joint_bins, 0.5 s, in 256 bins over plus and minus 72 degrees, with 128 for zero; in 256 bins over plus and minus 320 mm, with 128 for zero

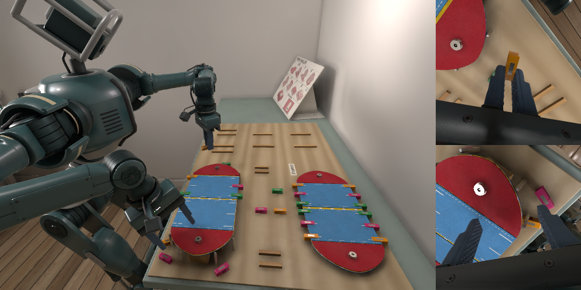R joints 104 86 -109 132 -95 67 -86, 366 -291 69, 26 21 -94, -69 -65 -33, 74. L joints 90 31 -85 113 -88 94 116, 385 77 102, 0 0 -100, -55 84 0, 11. Torso joints 329. Base. Camera 547 -679 494, -15 88 -45, 99 14 -7

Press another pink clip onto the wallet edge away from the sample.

138 119 132 125 143 168 93 56 128 128 128 128 128 128 128 0 128 128 128 128
